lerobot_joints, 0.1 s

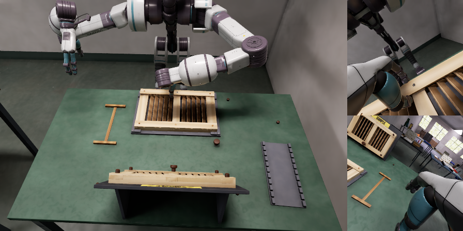R joints 32 70 37 134 77 -100 30, 501 -459 279, 0 0 -100, 100 0 0, 119, tips 21 -14 152, 30 130 154, 6 130 155. L joints 127 30 -107 115 128 -84 -102, 462 26 53, -5 3 -100, 100 0 -5, 35, tips 21 -31 153, 34 -86 155, 9 -86 154. Torso joints 375. Base. Camera 1493 80 1055, -64 -3 -76, -4 100 0
{"right_j1.pos": 32.3, "right_j2.pos": 69.7, "right_j3.pos": 37.1, "right_j4.pos": 133.5, "right_j5.pos": 77.2, "right_j6.pos": -100.5, "right_j7.pos": 30.0, "right_grip.pos": 100, "right_thumb_x.pos": 21.3, "right_thumb_y.pos": -13.5, "right_thumb_z.pos": 151.9, "right_index_x.pos": 29.9, "right_index_y.pos": 129.6, "right_index_z.pos": 153.6, "right_middle_x.pos": 5.8, "right_middle_y.pos": 130.3, "right_middle_z.pos": 154.5, "left_j1.pos": 126.6, "left_j2.pos": 29.7, "left_j3.pos": -106.5, "left_j4.pos": 114.9, "left_j5.pos": 128.2, "left_j6.pos": -83.8, "left_j7.pos": -102.3, "left_grip.pos": 29, "left_thumb_x.pos": 21.4, "left_thumb_y.pos": -31.1, "left_thumb_z.pos": 153.2, "left_index_x.pos": 33.7, "left_index_y.pos": -86.0, "left_index_z.pos": 155.2, "left_middle_x.pos": 8.7, "left_middle_y.pos": -86.2, "left_middle_z.pos": 154.4, "t1.pos": 375.1, "forward.pos": 0.0, "left.pos": 0.0, "turn_left.pos": 0.0}

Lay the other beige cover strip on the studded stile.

{"right_j1.pos": 32.3, "right_j2.pos": 69.7, "right_j3.pos": 37.1, "right_j4.pos": 133.5, "right_j5.pos": 77.2, "right_j6.pos": -100.5, "right_j7.pos": 30.0, "right_grip.pos": 100, "right_thumb_x.pos": 21.3, "right_thumb_y.pos": -13.4, "right_thumb_z.pos": 152.0, "right_index_x.pos": 30.0, "right_index_y.pos": 129.5, "right_index_z.pos": 153.6, "right_middle_x.pos": 5.7, "right_middle_y.pos": 130.2, "right_middle_z.pos": 154.5, "left_j1.pos": 127.2, "left_j2.pos": 29.3, "left_j3.pos": -106.9, "left_j4.pos": 115.4, "left_j5.pos": 127.1, "left_j6.pos": -83.6, "left_j7.pos": -100.9, "left_grip.pos": 17, "left_thumb_x.pos": 23.3, "left_thumb_y.pos": -49.0, "left_thumb_z.pos": 148.4, "left_index_x.pos": 32.5, "left_index_y.pos": -75.7, "left_index_z.pos": 152.3, "left_middle_x.pos": 8.3, "left_middle_y.pos": -77.5, "left_middle_z.pos": 151.8, "t1.pos": 375.2, "forward.pos": 0.1, "left.pos": 0.0, "turn_left.pos": 0.0}
